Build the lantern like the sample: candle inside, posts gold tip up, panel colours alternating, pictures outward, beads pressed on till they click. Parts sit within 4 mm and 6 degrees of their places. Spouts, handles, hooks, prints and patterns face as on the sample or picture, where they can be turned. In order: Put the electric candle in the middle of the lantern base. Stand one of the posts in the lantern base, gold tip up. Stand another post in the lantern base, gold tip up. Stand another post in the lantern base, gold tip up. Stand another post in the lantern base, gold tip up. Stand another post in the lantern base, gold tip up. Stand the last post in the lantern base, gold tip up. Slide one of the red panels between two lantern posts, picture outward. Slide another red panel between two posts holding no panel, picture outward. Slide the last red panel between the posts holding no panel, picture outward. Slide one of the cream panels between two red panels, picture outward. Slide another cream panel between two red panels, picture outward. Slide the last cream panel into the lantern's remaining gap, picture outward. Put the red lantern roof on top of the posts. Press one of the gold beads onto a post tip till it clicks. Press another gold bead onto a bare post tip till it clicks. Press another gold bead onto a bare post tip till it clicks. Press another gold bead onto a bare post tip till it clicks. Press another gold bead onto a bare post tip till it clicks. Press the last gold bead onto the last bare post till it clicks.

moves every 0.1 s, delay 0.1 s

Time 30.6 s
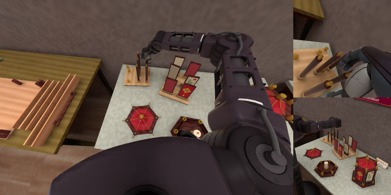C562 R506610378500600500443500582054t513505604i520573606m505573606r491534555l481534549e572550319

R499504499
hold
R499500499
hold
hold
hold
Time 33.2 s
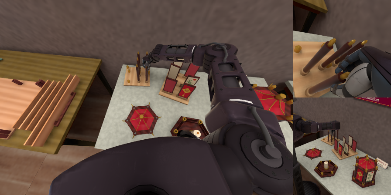C562 R506626378500600500444500583016t513522605i520551606m505550606r491534555l482533550e568558319

Rt500501500i500493500
Rt500506498i499497498m500498498
Rt501512497i498496497m500497497r500500498l500500498
Rt502517495i498495497m500495497
Rt502514496r500500497l501500498
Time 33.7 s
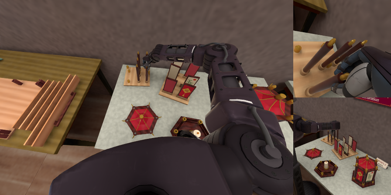C562 R506626378500600500444500583012t513523604i520549606m505548605r491534555l482533549e568558319

Ri499492497m500494497l501501498
Rm500493497r500500498
Rr500500498l500500498
hold
Rr500500498l500500498
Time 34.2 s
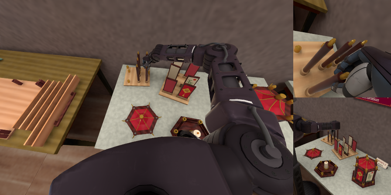C562 R506626378500600500444500583012t513523604i521548605m506547605r492534551l482533546e568558319

hold
R499496499m499494497r500500498l500501498
R499490499
R500481499500499500500
R500472498500498500500t501514496r500501499l500501499
R501463496500495500500
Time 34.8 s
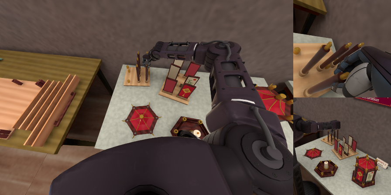C562 R507621378500600500443500582012t513524604i521548605m505547605r492534549l482534543e569556319

R503453493500491500500e515474496
R510450486500488500500e522473493
R518453477500487500500r500501499e530476486
R525462468500487500500
R531476461499487500500
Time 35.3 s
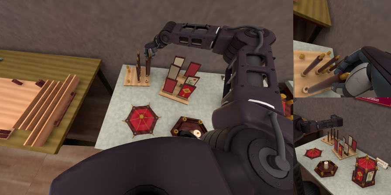C562 R512598372499600500430499571012t513524604i521548605m505547605r492535547l482535543e579544315

R536487457499487500500
R537495455499487500500
R537499454499487499500
R537500453499487499500
R537500453500486500500
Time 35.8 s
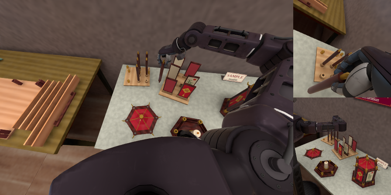C562 R530593350500600500416500554012t513524604i521548605m505547605r492535547l482535543e600543300

R536501453499486500500
R535501452499487500500
R534500452499487500500t503514497r500501500
R532500451499487500500
R531500450499486499500
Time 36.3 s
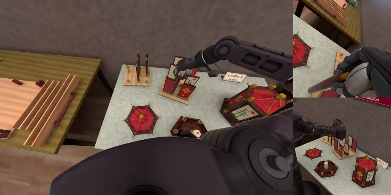C562 R548593326499600500405499533012t513524605i521548605m505547605r492536547l482535543e615546276

R530501450499487499500
R529501450499487500500
R527500449499487500500e503511444
R526500447499487500500
R524501447499487500500e496504442
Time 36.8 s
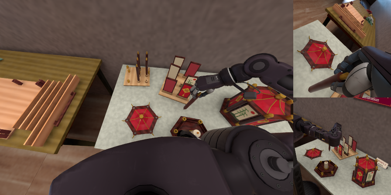C562 R563593301500600501400499510012t514524605i521549605m505547605r492536547l482535543e620548248

R523501447499486499500
R522500446499486499500
R522500446499487500500t501514496m500495498e482460449
R522501446499487500500e478444454
R522502446499487499500e474445460
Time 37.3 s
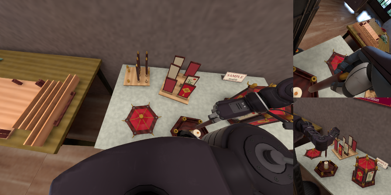C562 R575593273499600500401499487012t514524605i521549605m506547605r492536547l482535543e615544219

R520508449499487499500e475457469
R520518451499487499500e478460482
R517528460499487499500e489467501
R512536471499488499500e503476519
R507536482499490499500e512486530
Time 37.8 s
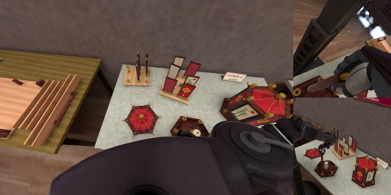C562 R584602250500600500406500465012t513524605i521549605m506548605r492536547l482535543e604522207

R504531491499492499500e514498528
R501523496500494499500e511506518
R499516499500496500500e509508511
R498510500500498500500
R499506501
